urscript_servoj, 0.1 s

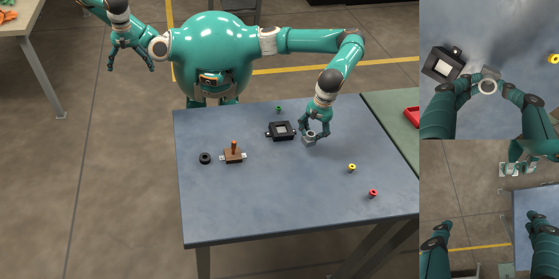R joints 56 136 6 114 -36 101 127, 305 -317 252, 0 0 -100, 0 100 0, 126, tips 0 -75 146, 12 74 147, -12 74 147. L joints 128 84 -88 95 -72 93 77, 528 315 100, 1 0 -100, 78 63 1, 23, tips 0 20 146, 12 -19 146, -12 -21 147. Torso joints 378. Base. Camera 1249 -85 912, -66 3 -75, 5 100 0
servoj([0.9693, 2.3742, 0.0993, 1.9952, -0.6269, 1.7660, 2.2130]) # right
rq_move(0) # right
set_thumb([0.000, -0.075, 0.146]) # right
set_index([0.012, 0.074, 0.147]) # right
set_middle([-0.012, 0.074, 0.147]) # right
servoj([2.2422, 1.4640, -1.5383, 1.6526, -1.2523, 1.6273, 1.3456]) # left
rq_move(209) # left
set_thumb([0.000, 0.020, 0.146]) # left
set_index([0.012, -0.019, 0.146]) # left
set_middle([-0.012, -0.021, 0.147]) # left
set_torso([0.378])
set_base([0.000, 0.000, 0.0000])

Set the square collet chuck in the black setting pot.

servoj([0.9745, 2.3760, 0.1004, 1.9912, -0.6252, 1.7711, 2.2124]) # right
servoj([2.3101, 1.5064, -1.5563, 1.8503, -1.1997, 1.6098, 1.3929]) # left
rq_move(239) # left
set_thumb([0.000, 0.004, 0.140]) # left
set_index([0.012, -0.008, 0.143]) # left
set_middle([-0.012, -0.008, 0.143]) # left
set_torso([0.376])
set_base([0.000, 0.000, -0.0001])
